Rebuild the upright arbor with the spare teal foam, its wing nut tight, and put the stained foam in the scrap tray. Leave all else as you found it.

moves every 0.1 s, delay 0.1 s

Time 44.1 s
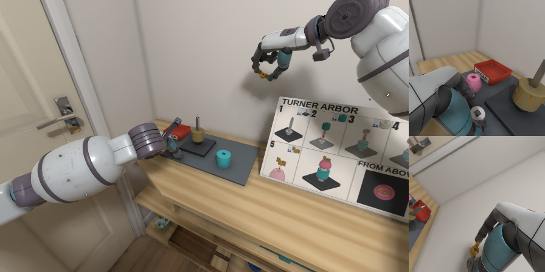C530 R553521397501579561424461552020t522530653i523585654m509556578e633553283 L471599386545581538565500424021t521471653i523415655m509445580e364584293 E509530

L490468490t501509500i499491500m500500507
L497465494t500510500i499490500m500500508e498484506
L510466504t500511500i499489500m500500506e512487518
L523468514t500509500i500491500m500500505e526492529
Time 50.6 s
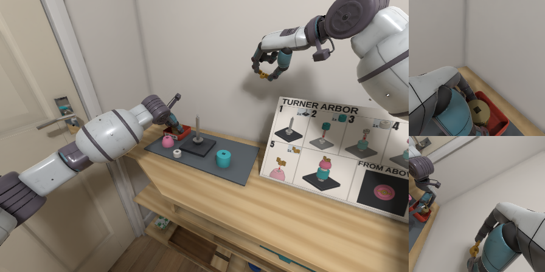C530 R553522397501579561424461552020t522530653i523585654m509556578e633553283 L465594433545581539565500424039t521483653i521402655m509445580e381581309 E509530

L489471480m500500508e484487494
L497472473m500500507
L511480466m500501505
L525490462499500501500
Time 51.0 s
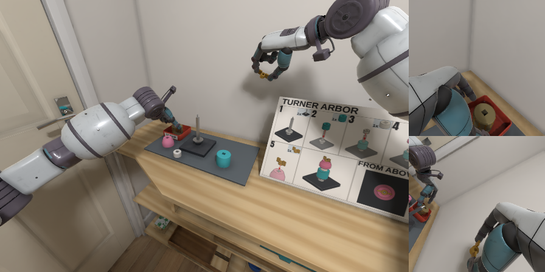C530 R553521397501579561424461552020t522530653i523585654m509556578e633553283 L462584425545580539566500424047t521488653i521396655m509445590e376577307 E509530

L535497459m500500501e505502503
L538499459e509502506
L537498458e512504507
L536499458e515506508
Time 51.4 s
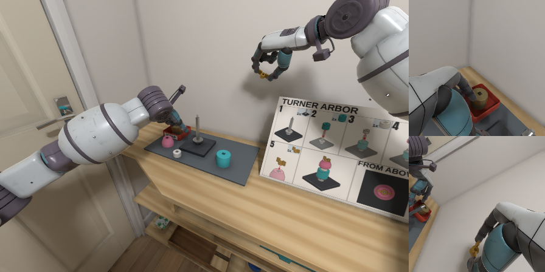C530 R553521397501579561424461552020t522530653i523585654m509556578e633553283 L474581408544581539566501425047t521488653i521396655m509446593e376578307 E509530

L536499458e517505509
L538499458498500501500e521505512
L537498459e526505514
L538499459e527506514
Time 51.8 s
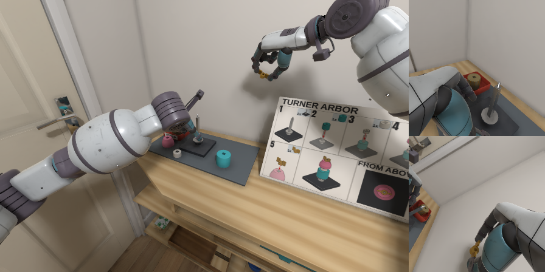C530 R553521397501579561424461552020t522530653i523585654m509556578e633553283 L489580390544581539566500425047t521488653i521396655m509446593e383580310 E509530

L537499458e529506514
L537498458499501501500e532505515
L534499461e533505514
L530499467e529499513
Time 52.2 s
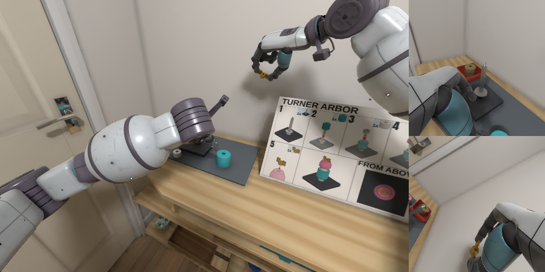C530 R553521397501579561424461552020t522530653i523585654m509556578e633553283 L504579372543582538566500425047t521488653i521396655m509446593e395583316 E509530

L520500478e518493510
L509499491
hold
L500500500499500500500
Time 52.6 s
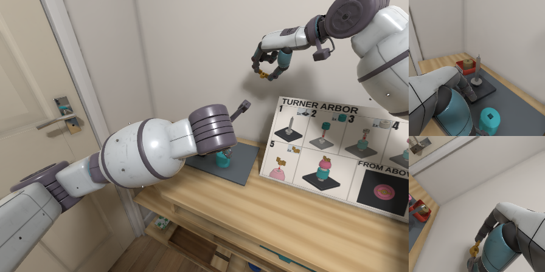C530 R553521397501579561424461552020t522530653i523585654m509556578e633553283 L513579363543582538566501425047t521488653i521396655m509446593e402582320 E509530

L500500500
hold
L503509507
L506522515
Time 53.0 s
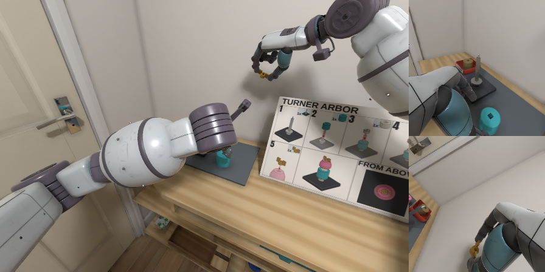C530 R553521397501579561424461552020t522530653i523585654m509556578e633553283 L513579363543582537566500425047t521488653i521396655m509446593e403582320 E509530

L509529519e501511496
L510528517t500499500i500501500e502509497
L510524513t500495500i500504500e504509498
L510522510t500492500i500507500e505510498
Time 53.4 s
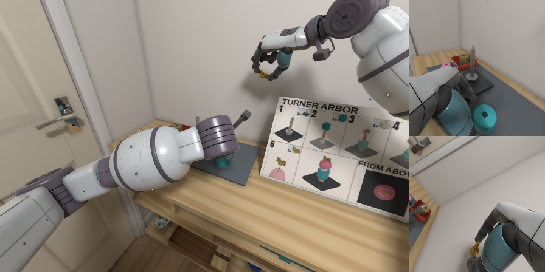C530 R553521397501579561424461552020t522530653i523585654m509556578e633553283 L516589370543582537566500424047t521488653i521396655m509446593e404585319 E509530

L507515507t500490500i500510500
L503506503t500489500i501511500
Lt500490500i500506500
Lt500501500i500502500
